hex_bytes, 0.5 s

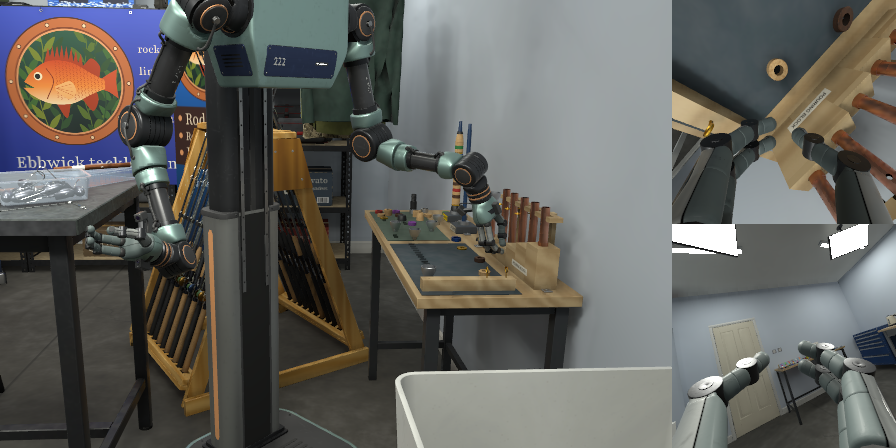R -439 270 1070, -35 -45 -82, -93 27 24, 31, tips 0 -25 145, 12 23 147, -12 23 147. L 442 394 1497, 43 89 17, 60 -42 68, 16, tips 0 17 145, 12 -16 146, -12 -16 147. Base. Camera 496, 0 22 97, 100 -1 0

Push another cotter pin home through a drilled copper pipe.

7FE7FC801800800800C0B80080080080080080080080080076E622782BEE9C26B6DF4800800800800800800800800800800800800
